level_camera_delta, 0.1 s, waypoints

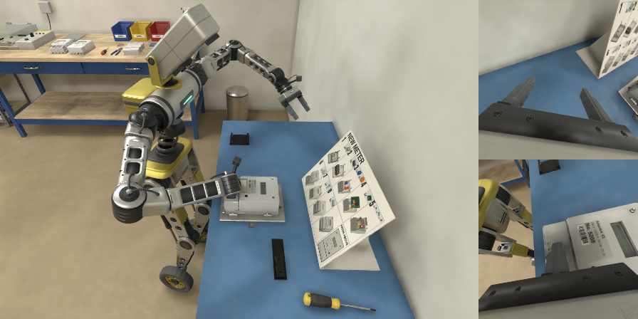R -28 763 768, 3 72 70, 100 0 -3, 0. L 288 675 1162, 57 65 -51, -66 0 -75, 90. Base. Camera 1737, 0 64 77, 100 0 0

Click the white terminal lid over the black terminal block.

R500513500500501500500 L500500500499498501500 B500500500
